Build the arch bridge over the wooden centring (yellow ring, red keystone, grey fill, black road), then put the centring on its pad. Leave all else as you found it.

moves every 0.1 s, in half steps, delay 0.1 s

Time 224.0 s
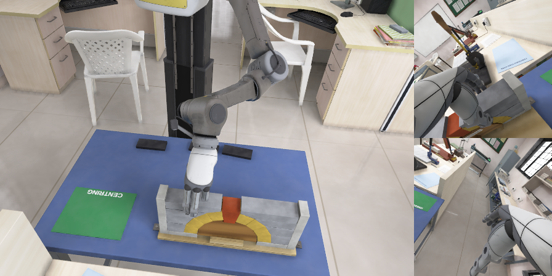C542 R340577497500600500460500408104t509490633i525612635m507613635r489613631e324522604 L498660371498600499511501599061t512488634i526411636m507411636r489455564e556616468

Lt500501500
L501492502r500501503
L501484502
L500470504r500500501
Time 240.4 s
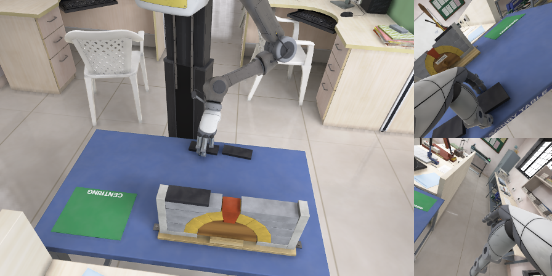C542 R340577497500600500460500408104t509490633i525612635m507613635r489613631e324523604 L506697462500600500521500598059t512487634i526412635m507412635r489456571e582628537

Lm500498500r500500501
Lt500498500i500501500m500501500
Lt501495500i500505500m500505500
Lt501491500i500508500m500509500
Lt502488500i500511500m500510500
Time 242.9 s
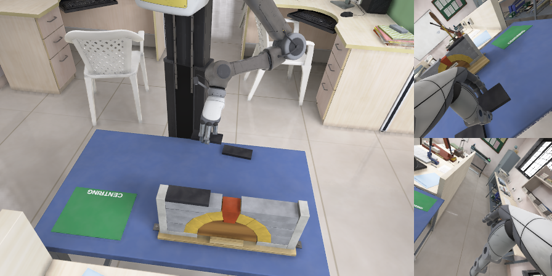C542 R340577497500600500460500408104t509490633i525612635m507613635r489613631e324523604 L509677455500600500520500598043t513482634i526422635m507422635r489453560e588623530

L543448408500498500500t501486498
L543454405t501486498
L545460404499498498500t501486498e520456429
L545462404497496499500t501486498e515456432
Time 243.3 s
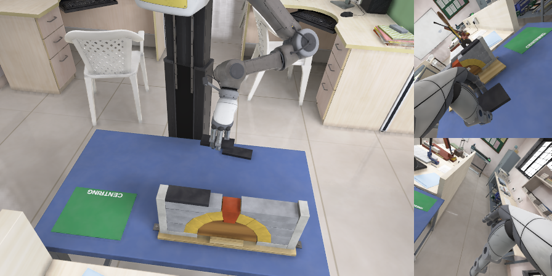C542 R340577497500600500460500408104t509490633i525612635m507613635r489613631e324523604 L518667435500600500519500598043t513482634i526422635m507422635r489453560e594615515

L544464402t501486498
L544464402t501486498
L546466401499498498500t501486498
L546468401t501486498
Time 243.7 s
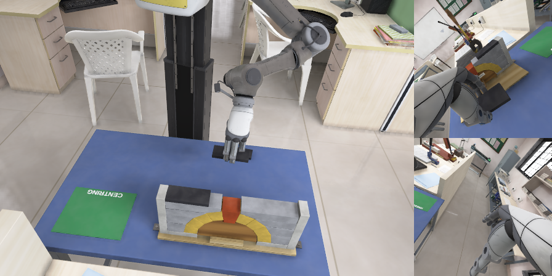C542 R340577497500600500460500408104t509490633i525612635m507613635r489613631e324523604 L528660414500600500517500598043t513482634i526422635m507422635r489453560e597605502

L544468402497496499500t501486498
L544468402t501486498
L546468401t501486498
L547470403498498501500t501486498
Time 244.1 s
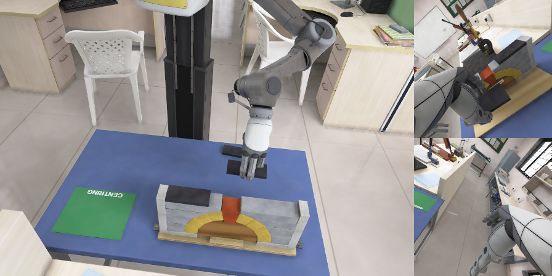C542 R340577497500600500460500408104t509490633i525612635m507613635r489613631e324523604 L537654392501600500516500599043t513482634i526422635m507422635r489453560e595598490

L545472404497496499500t501486498
L543476405t501486498
L539488417497498499500t501486498
L531498437497498499500t501486498
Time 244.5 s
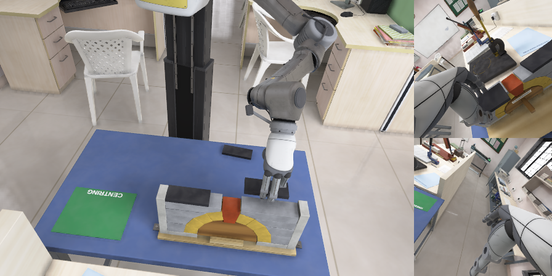C542 R340577497500600500460500408104t509490633i525612635m507613635r489613631e324522604 L547649371500600499514501599043t513482634i526422635m507422635r489453560e590593477

L522510465t501486498
L510516490t501486498
L505512504t501486498
Lt501486498
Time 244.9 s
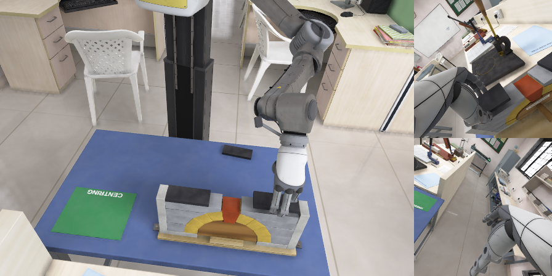C542 R340577497500600500460500408104t509490633i525612635m507613635r489613631e324522604 L551651364501600499513501599043t513482634i526422635m507422635r489453560e586593472

Lt501486498
L498498501t501486498
L498500501
L501504502497498499500
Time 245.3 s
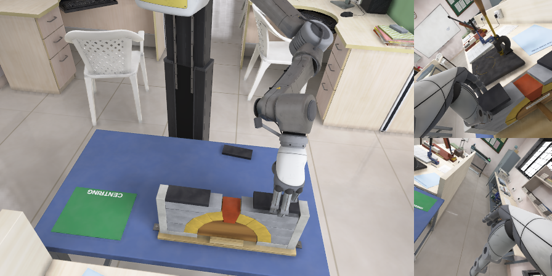C542 R340577497500600500460500408104t509490633i525612635m507613635r489613631e324522604 L551651364501600498513502599043t513482634i526422635m507422635r489453560e586593472

L503508505
L505512504497500499500
L505514502
L504512503497500499500
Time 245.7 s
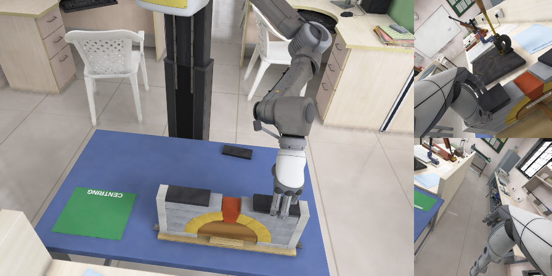C542 R340577497500600500460500408104t509490633i525612635m507613635r489613631e324522604 L551654364501600497513503599043t513482634i526422635m507422635r489453560e586595473

L501506502
hold
hold
Lt501489498i500505499m499506498
Lt500496500i500502500m500502500
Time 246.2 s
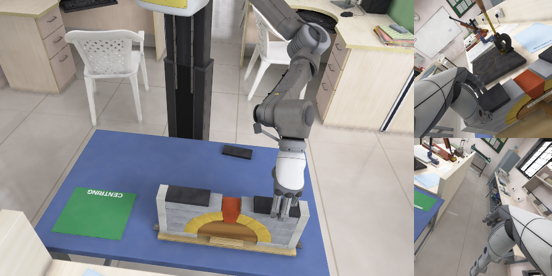C542 R340577497500600500460500408104t509490633i525612635m507613635r489613631e324522604 L552656364502600496512504599043t513481634i526422635m507422635r489453560e585596474

Lt500501500i500499500m500499500
hold
Lt500501500i500499500m500499500
Li500499500m500499500
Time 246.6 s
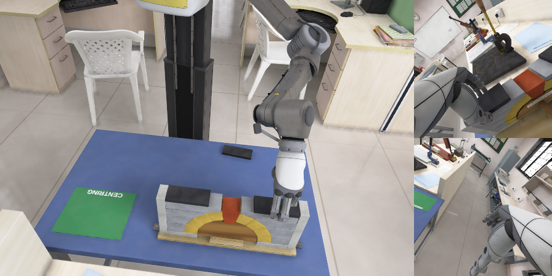C542 R340577497500600500460500408104t509490633i525612635m507613635r489613631e324522604 L552656364502600496512504599046t513483634i526421635m507421636r489453560e585596474

Lt500503500i500497500m500497500
Lt499506500i500492500m500492500r500501503
Lt499508500i500490500m500489500r500503506
Lt499507500i500490500m500490500r500503507
Lt499504500r500502507
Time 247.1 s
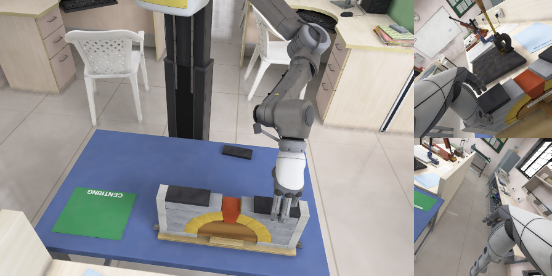C542 R340577497500600500460500408104t509490633i525612635m507613635r489613631e324522604 L552656364502600496512504599060t512489634i526413636m507413636r489455563e585596474

Lt500501500
Lr500500503
L502490503
L502478503
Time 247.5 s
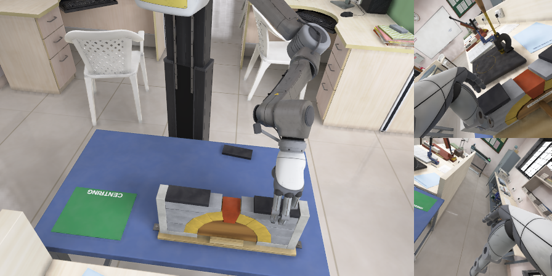C542 R340577497500600500460500408104t509490633i525612635m507613635r489613631e324522604 L552656364502600496512504599069t512492634i526407636m507407636r489457570e585596474

L500456504
L499444510500502500500
L494458542e534470520
L489482579501504502500e548478545
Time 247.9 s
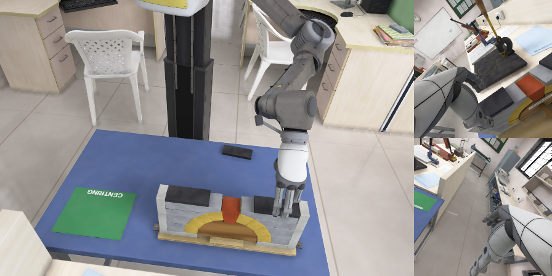C542 R340577497500600500460500408104t509490633i525612635m507613635r489613631e324522604 L552648364502600496513504599069t512492634i526407636m507407636r489456571e588592474

L487504601503504501500e547494561
L487516605503504501500
L486524604503504501500
L485528602
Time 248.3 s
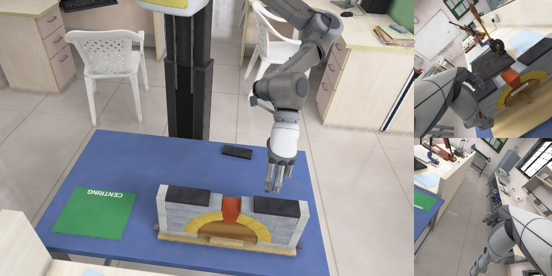C542 R340577497500600500460500408104t509490633i525612635m507613635r489613631e324522604 L549648383502600496515504599069t512492634i526407635m507407636r489456571e598590486

L485532602504504503500
L485532602
L485532602503504501500
L486534604
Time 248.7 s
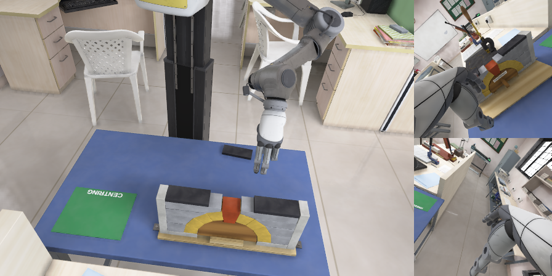C542 R340577497500600500460500408104t509490633i525612635m507613635r489613631e324523604 L546654405501600497518503598069t512492634i526407635m507407636r489456571e604592501

L487536601503504501500
L486538599
L487542596503502501500
L486546595503504501500
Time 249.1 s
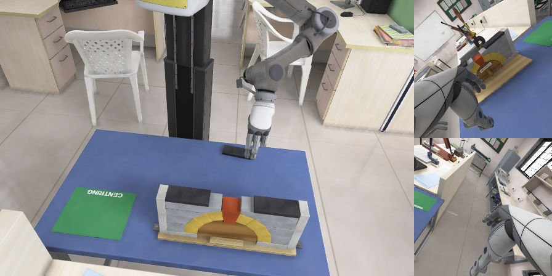C542 R340577497500600500460500408104t509490633i525612635m507613635r489613631e324523604 L543662426500600498520502598069t512492634i526407635m507407636r489456571e606597517

L487550592e494522572
L489556588503504501500
L490564581
L491570567
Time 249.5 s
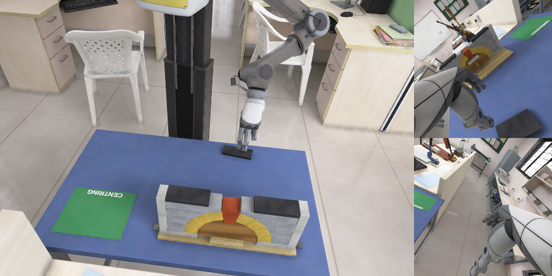C542 R340577497500600500460500408104t509490633i525612635m507613635r489613631e324523604 L540672446500600499522501597069t512492634i526407635m507407636r489456571e605603534

L495570549500502500500
L496562530
L499546514503502501500
L501528506
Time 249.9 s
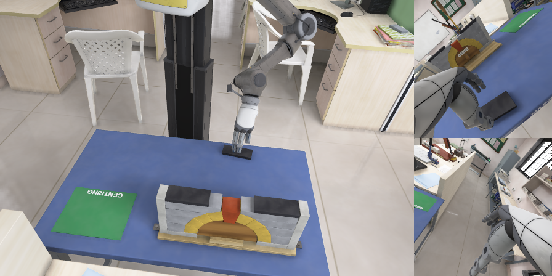C542 R340577497500600500460500408104t509490633i525612635m507613635r489613631e324523604 L539687457500600499524500597069t512492634i526407635m507407636r489456571e599611546

L503512501500500500500
L501502502
hold
hold
